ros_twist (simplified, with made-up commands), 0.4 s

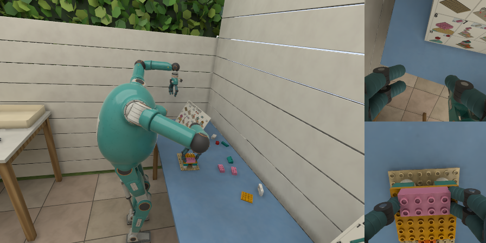R 352 -145 72, -1 1 -100, -100 6 1, 57, tips 0 -38 145, 12 36 146, -12 36 146. L 340 469 329, -1 0 -100, 30 -95 0, 50, tips 0 34 145, 12 -33 146, -12 -33 146. Base. Camera -20 -1117 827, 26 87 -42, 97 -24 9

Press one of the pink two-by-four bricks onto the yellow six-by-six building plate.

right_twist: {linear: {x: 0.002, y: 0.002, z: 0.010}, angular: {x: 0.01, y: -0.01, z: 0.00}}
right_gripper: {position: 0.063}
right_thumb: {thumb_x: 0.000, thumb_y: -0.074, thumb_z: 0.016}
right_index: {index_x: 0.000, index_y: 0.058, index_z: 0.010}
right_middle: {middle_x: 0.000, middle_y: 0.059, middle_z: 0.010}
left_twist: {linear: {x: 0.000, y: 0.000, z: 0.000}, angular: {x: 0.00, y: 0.00, z: 0.00}}
left_gripper: {position: 0.050}
left_thumb: {thumb_x: 0.000, thumb_y: 0.000, thumb_z: 0.000}
left_index: {index_x: 0.000, index_y: 0.000, index_z: 0.000}
left_middle: {middle_x: 0.000, middle_y: 0.000, middle_z: 0.000}
cmd_vel: {linear: {x: 0.000, y: 0.000}, angular: {z: 0.000}}
